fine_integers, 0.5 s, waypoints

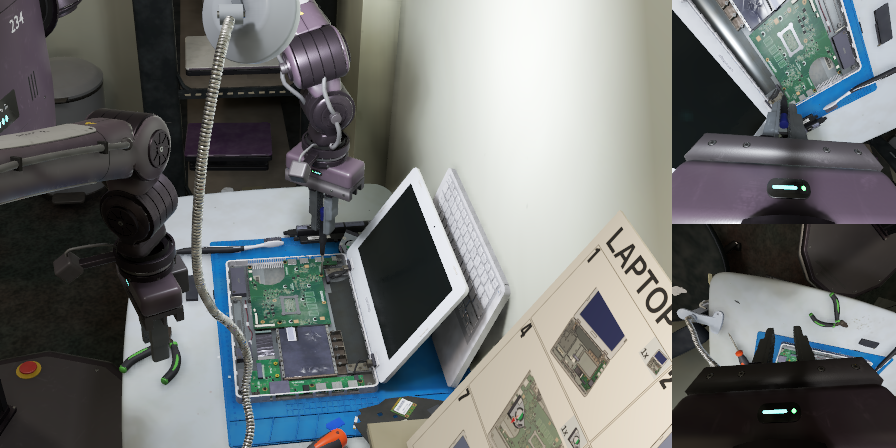R 365 -161 150, 0 0 -100, -64 77 0, 26. L 504 179 118, 0 0 -100, -95 31 0, 11. Base. Camera 718 -893 916, -14 79 -59, 98 21 4
36506,-16136,15009,-10737,29520,6,2646,50373,17911,11766,-18502,25355,-16,1050,0,0,0

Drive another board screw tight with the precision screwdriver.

36545,-16128,15003,-10739,29527,10,2646,50224,17995,11347,-1373,31350,13,0,9,4,4
